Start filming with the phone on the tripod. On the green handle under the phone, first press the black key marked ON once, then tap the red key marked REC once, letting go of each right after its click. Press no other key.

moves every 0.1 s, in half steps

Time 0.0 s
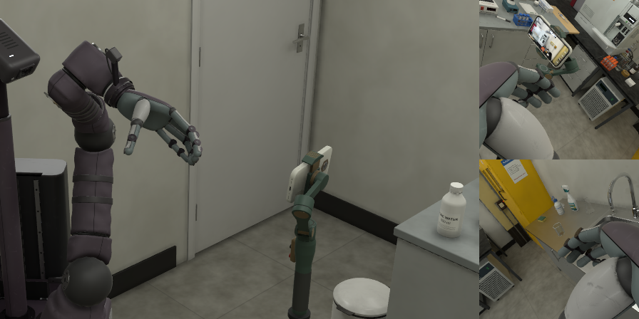C526 R360679553587549492488506401114t515476637i521609641m504609641r487610636l472611618e280697656 L471662587525548416409482463114t515524637i521391641m504391641r487390636l472389618e422698689

hold
Lt508495502i500496499m500499500
Lt538472503i502482494m500491500r500495499l500499500
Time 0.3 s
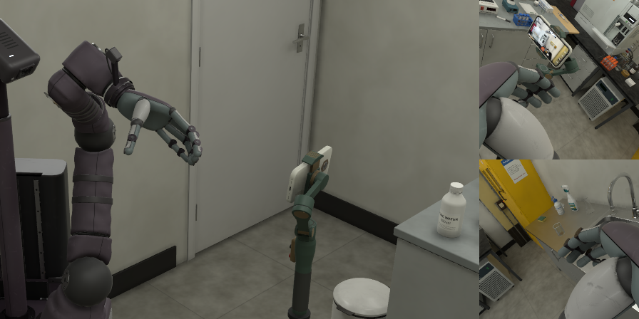C526 R360679553587549492488506401114t515476637i521609641m504609641r487610636l472611618e280697656 L471662587525548416409482463114t517524638i521390640m504391641r487390636l472389618e422698689

Lt566435490i503471487m500467495r498482496l497494496
Lt561403466i505460475m500458490r497466489l494487491
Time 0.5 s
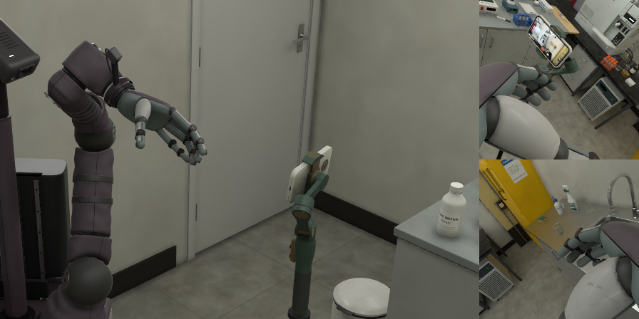C526 R360679553587549492488506401114t515476637i521609641m504609641r487610636l472611618e280697656 L471662587525548416409482463107t555497640i523373635m504377641r487383635l471389618e422698689

Lt517393447i504474482m500454478r496463483l489479483
Lt482421456m500475484r496473484l489479481
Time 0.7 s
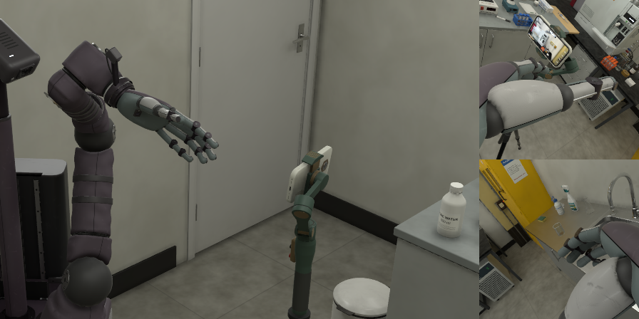C526 R360679553587549492488506401114t515476637i521609641m504609641r487610636l472611618e280697656 L471662587525548416409482463077t590444618i525353622m504352634r485363629l468382614e422698689

Li501492492m500487489r498486489l494490490
Lt485486492i501496496m500497497r499492493l498496496
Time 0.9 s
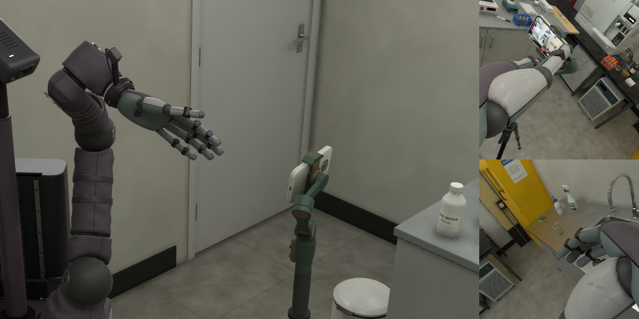C526 R360679553587549492488506401114t515476637i521609641m504609641r487610636l472611618e280697656 L471662587525548416409482463035t573391588i527347617m504334621r483345617l461370603e422698689

Lt493502506i502507507m500535522r500511509l500501501
Lt490512515i503520517m501605518r504574525l502531516
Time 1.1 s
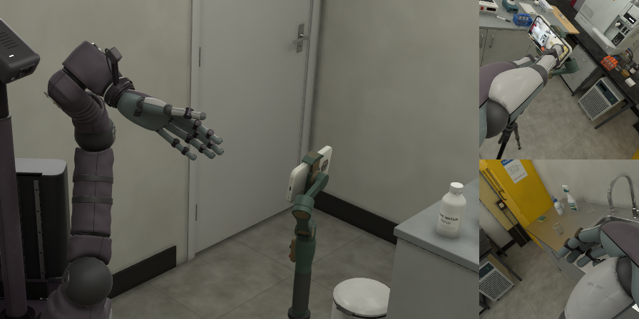C526 R360679553587549492488506401114t515476637i521609641m504609641r487610636l472611618e280697656 L471662587525548416409482463031t565385585i527343613m504333620r482341614l460370603e422698689

Lt482520518i502533524m502631466r508624490l512585507
Lt475521514i501527517m501593428r508608437l517597464
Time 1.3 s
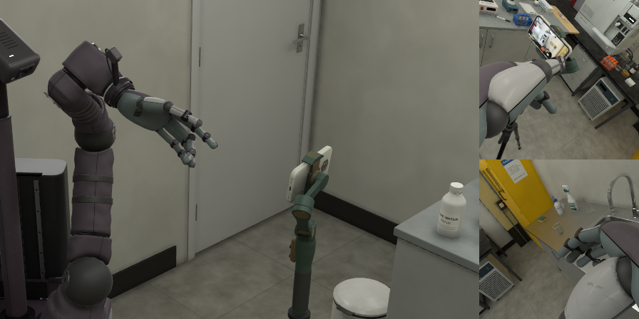C526 R360679553587549492488506401114t515476637i521609641m504609641r487610636l472611618e280697656 L471662587524548416409482463000t555396600i530363630m505438635r487420638l464408621e422698689

Lt480514505i500517509r504551424l514562438
Lt488506502i500508504r501506455l506516449
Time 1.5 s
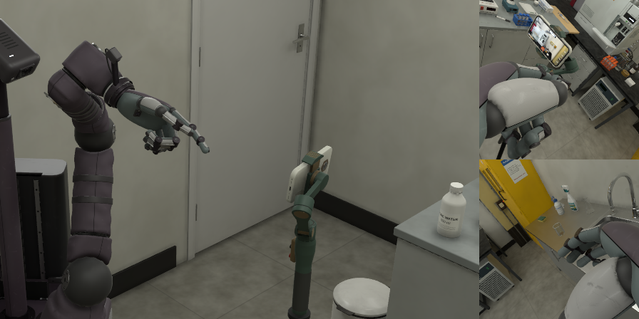C526 R360679553587549492488506401114t515476637i521609641m504609641r487610636l472611618e280697656 L471662586524548416409482463000t538408605i530378638m505470577r491473574l477472577e422698689

Lt497503500i500504502m500500492l502498480
Lt500502501m500498494l501499494
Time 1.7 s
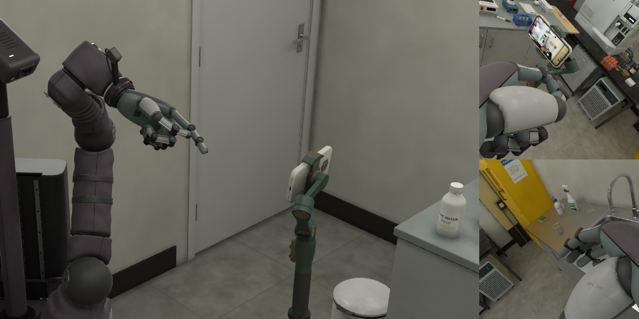C526 R360679553587549492488506401114t515476637i521609641m504609641r487610636l472611618e280697656 L471662587525548416409482463000t534409605i530381640m505470572r491471562l478470558e422698689

L504506501
L507514505
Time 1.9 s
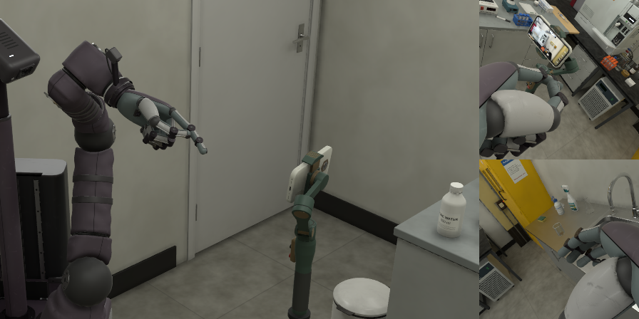C526 R360679553587549492488506401114t515476637i521609641m504609641r487610636l472611618e280697656 L471662587525548416409482463000t535411606i530382640m505469568r491471561l479470556e422698689

L517532515498498502500
L527552525497496505500
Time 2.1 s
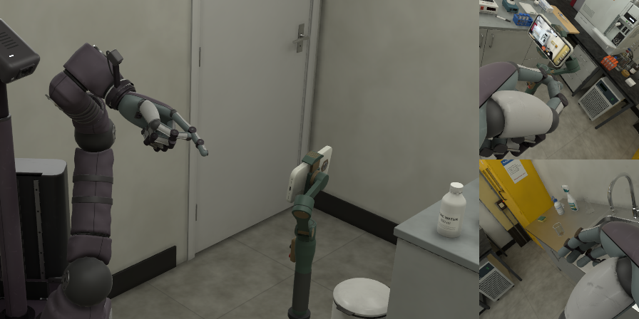C526 R360679553587549492488506401114t515476637i521609641m504609641r487610636l472611618e280697656 L472663587525548416409482463000t535411606i530382640m505468567r491471561l479470556e422699690

L539574535495494507500
L549592542496492509500
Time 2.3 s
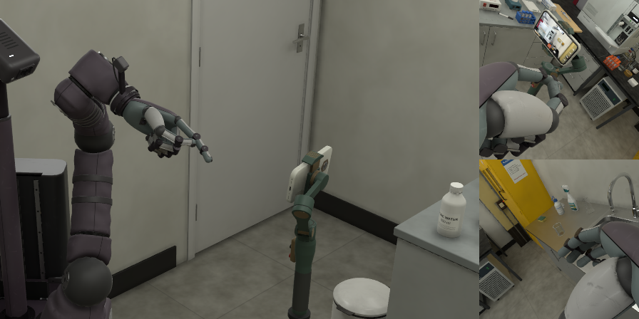C526 R359679553587549492488506401114t515476637i521609641m504609641r487610636l472611618e280697656 L474668590525548416410480462000t535411606i530382640m505468567r491471561l479470556e421701694

L557606544496492509500e489554561
L562612545496490509500e491556559
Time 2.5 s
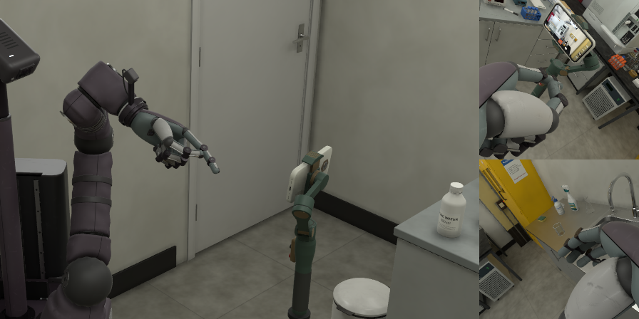C526 R359679553587549492488506401114t515476637i521609641m504609641r487610636l472611618e280697656 L478676593526547416411478460000t535411606i530382640m505468567r491471561l479470556e420705699

L565614542494490511500
L569612540494490511500
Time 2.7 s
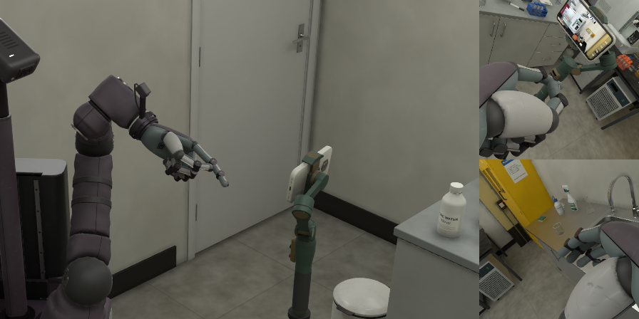C526 R360679553587549492488506401114t515476637i521609641m504609641r487610636l472611618e280697656 L482683596526547416412476459000t535411606i530382640m505468567r491471561l479470556e420710703

L572612535492488514500
L575610532492488514500e496538531
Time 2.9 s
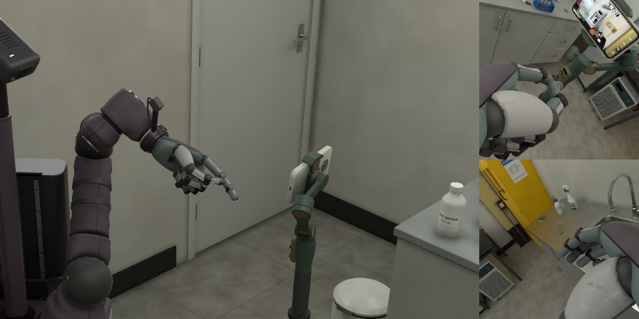C526 R360679553587549492488506401114t515476637i521609641m504609641r487610636l472611618e280697656 L489693600527545415415471457000t535411606i530382640m505468567r491471561l479470556e418713706

L582606523491484516500e508528523
L590600511489482518500e516510509
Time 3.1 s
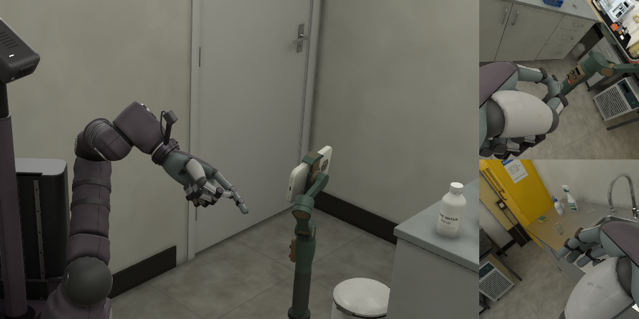C526 R359679553587549492488506401114t515476637i521609641m504609641r487610636l472611618e280697656 L493700601528545415417468455000t535411606i530382640m505468567r491471561l479470556e419716709

L589584497490482520500
L582562484489484518500
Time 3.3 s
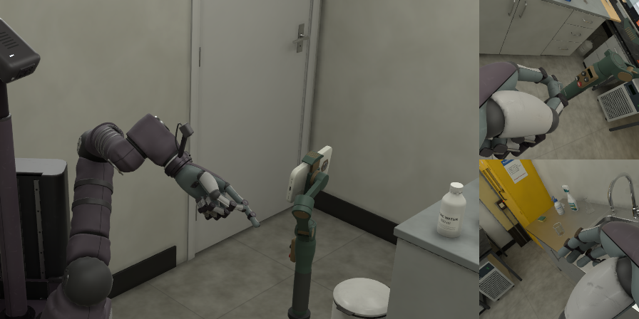C526 R360679553587549492488506401114t515476637i521609641m504609641r487610636l472611618e280697656 L502709602530543415421461452000t535411606i530382640m505468567r491471561l479470556e420716709

L567540477492488514500
L548520476
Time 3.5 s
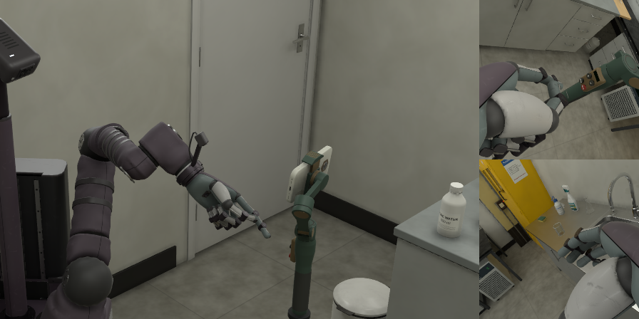C526 R360679553587549492488506401114t515476637i521609641m504609641r487610636l472611618e280697656 L508713601531543415425456450000t535411606i530382640m505468567r491471561l479470556e421713707

L529508482
L514504489
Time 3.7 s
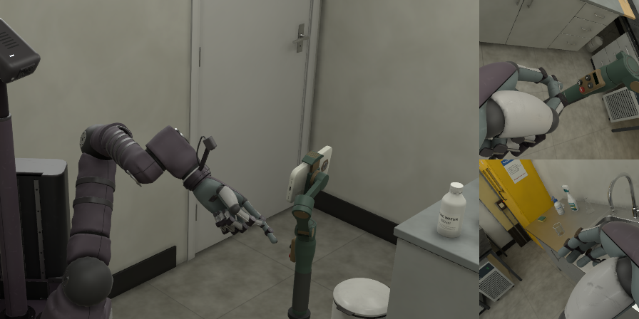C526 R360679553587549492488506401114t515476637i521609641m504609641r487610636l472611618e280697656 L511714600532542415426455450000t535411606i530382640m505468567r491471561l479470556e423711705

hold
hold
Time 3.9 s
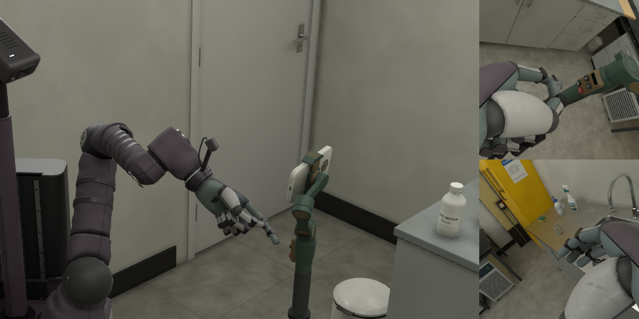C526 R360679553587549492488506401114t515476637i521609641m504609641r487610636l472611618e280697656 L512714599532542415427454450000t535411606i530382640m505468567r491471561l479470556e423711704

hold
L510502490
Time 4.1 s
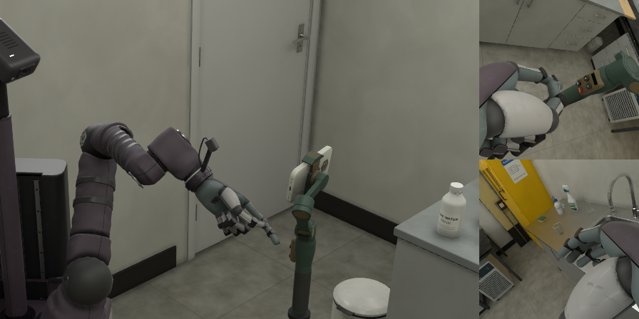C526 R360679553587549492488506401114t515476637i521609641m504609641r487610636l472611618e280697656 L512714599532542415427455450000t535411606i530382640m505468567r491471561l479470556e423711704

L519504482
L531506472
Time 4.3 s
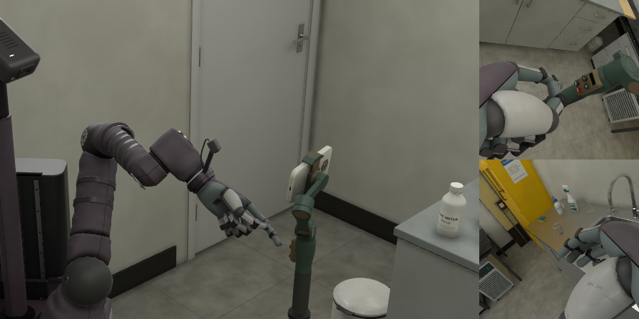C526 R360679553587549492488506401114t515476637i521609641m504609641r487610636l472611618e280697656 L513714597532543415427455449000t535411606i530382640m505468567r491471561l479470556e423710703

L534508467
L531506470e524478477
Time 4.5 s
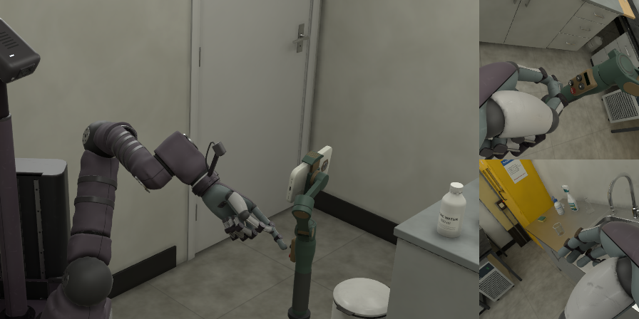C526 R360679553587549492488506401114t515476637i521609641m504609641r487610636l472611618e280697656 L516715595532543415427455450000t535411606i530382640m505468567r491471561l479470556e425708701

L524504477
L521500480
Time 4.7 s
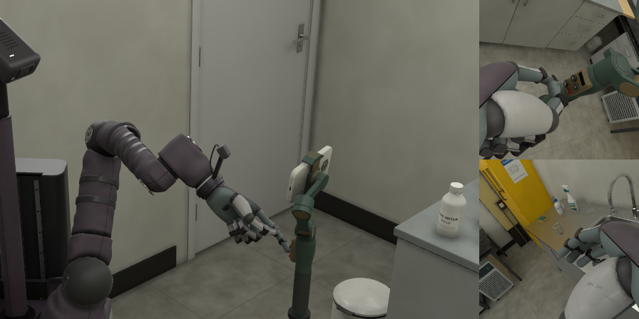C526 R360679553587549492488506401114t515476637i521609641m504609641r487610636l472611618e280697656 L518715593532542415427455450000t535411606i530382640m505468567r491471561l479470556e427706700

L517500482
L513500485
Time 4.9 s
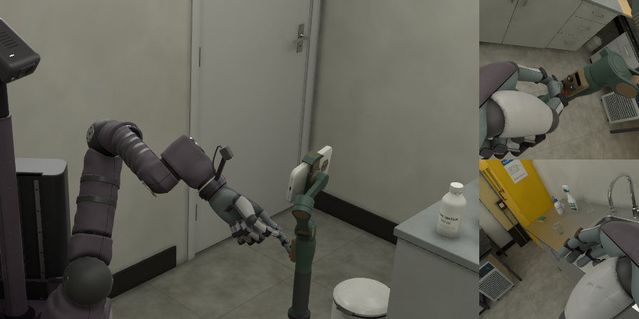C526 R360679553587549492488506401114t515476637i521609641m504609641r487610636l472611618e280697656 L519715592532543415427455449000t535411606i529382640m505468567r491471561l479470556e428705699

hold
L500500500
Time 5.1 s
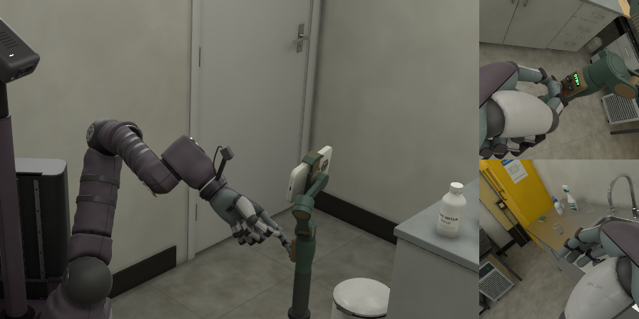C526 R359679553587549492488506401114t515476637i521609641m504609641r487610636l472611618e280697656 L520715592533543416427455449000t535411606i528382640m505468567r491471561l479470556e428704698

L491502508
L482502510
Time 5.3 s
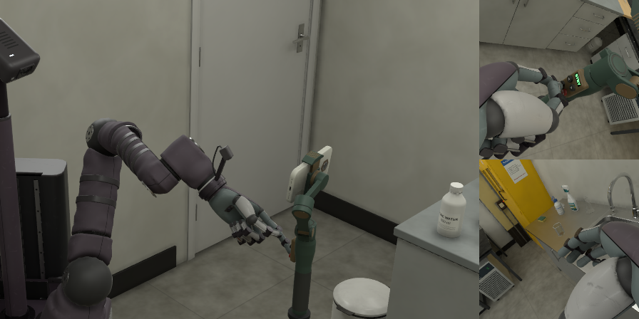C526 R360679553587549492488506401114t515476637i521609641m504609641r487610636l472611618e280697656 L519715592533543416427455449000t535411606i529382640m505468567r491471561l479470556e428705698

L475500509
L474500501
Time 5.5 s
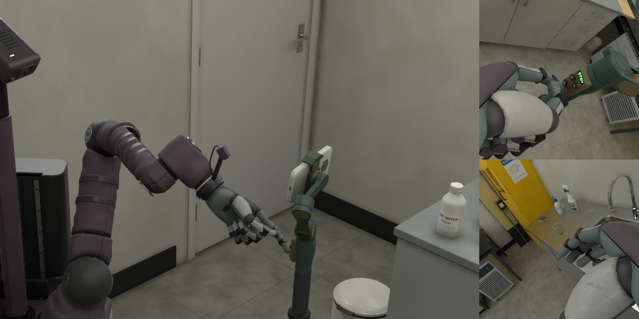C526 R360679553587549492488506401114t515476637i521609641m504609641r487610636l472611618e280697656 L517715593532542415427455449000t535411606i530382640m505468567r491471561l479470556e427706699

L476500492
L484500489
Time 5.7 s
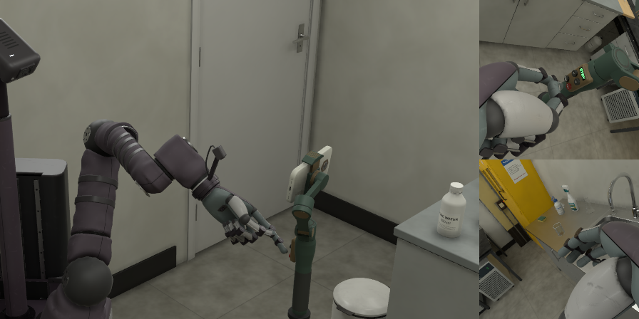C526 R360679553587549492488506401114t515476637i521609641m504609641r487610636l472611618e280697656 L515715592532542415427455449000t535411606i530382640m505468567r491471561l479470556e426706700

hold
hold
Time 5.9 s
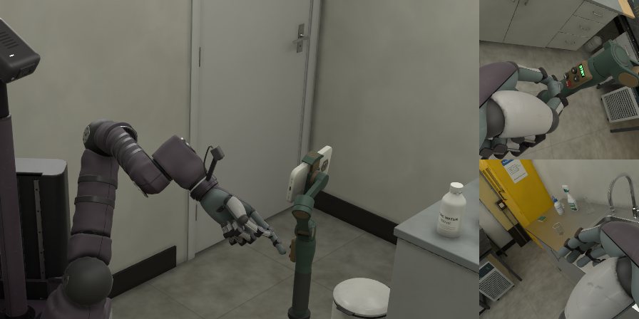C526 R360679553587549492488506401114t515476637i521609641m504609641r487610636l472611618e280697656 L515715592532542415427455449000t535411606i530382640m505468567r491471561l479470556e426706700

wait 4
L500498498
hold
hold
L505498493
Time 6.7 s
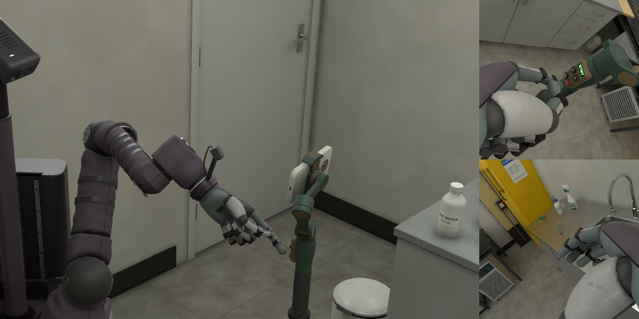C526 R360679553587549492488506401114t515476637i521609641m504609641r487610636l472611618e280697656 L515715591532542415427455450000t535411606i530382640m505468567r491471561l479470556e426706699

L512498488
L517500482
